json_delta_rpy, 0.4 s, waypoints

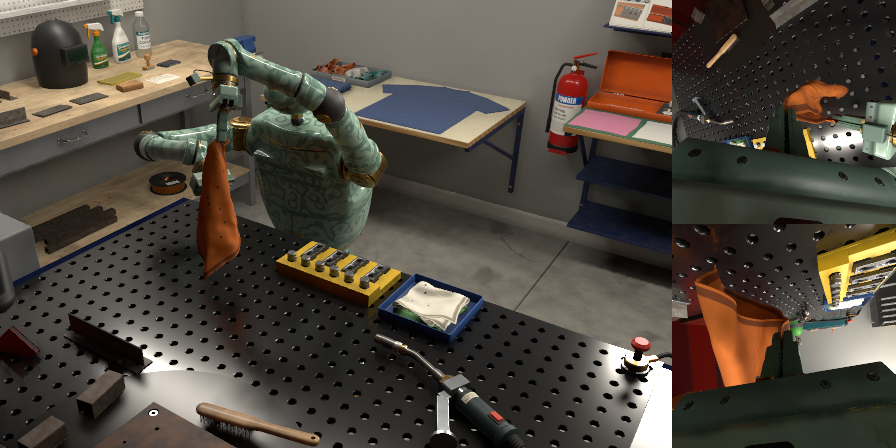R 532 48 173, 31 82 -49, -95 30 -10, 2. L 581 91 401, 46 26 -85, -46 -75 -48, 3. Base. Camera 1786 1235 1026, -74 -49 -47, -56 83 1

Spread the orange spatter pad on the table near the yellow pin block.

{"right": {"position": {"x": 7.2, "y": -25.4, "z": 13.3}, "rotation": {"roll": -6.3, "pitch": -1.3, "yaw": 0.1}, "grip": 0.00}, "left": {"position": {"x": 2.4, "y": 4.2, "z": -1.4}, "rotation": {"roll": -11.0, "pitch": -2.3, "yaw": 9.5}, "grip": 0.00}, "base": {"forward": -0.1, "left": -0.2, "turn_left": 0.0}}
